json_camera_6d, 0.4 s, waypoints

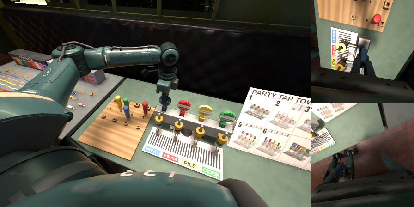R 460 168 118, 0 71 71, 85 37 -37, 110. L 45 -18 565, 0 71 71, 36 -66 66, 11. Base. Head 32 45. Camera 586, 0 -71 -71
{"right": {"position": [0.460, 0.168, 0.118], "rotation": [0.523, -0.603, 0.602, 0.852, 0.370, -0.370], "gripper": 0.110}, "left": {"position": [0.045, -0.018, 0.565], "rotation": [-0.934, -0.253, 0.251, 0.356, -0.662, 0.659], "gripper": 0.011}, "base": [0.000, 0.000, 0.000], "head": [0.551, 0.786]}

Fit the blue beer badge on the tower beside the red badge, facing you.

{"right": {"position": [0.461, 0.167, 0.119], "rotation": [0.523, -0.601, 0.604, 0.852, 0.370, -0.371], "gripper": 0.110}, "left": {"position": [0.045, -0.019, 0.565], "rotation": [-0.934, -0.253, 0.252, 0.357, -0.660, 0.661], "gripper": 0.026}, "base": [0.000, 0.000, 0.000], "head": [0.550, 0.786]}
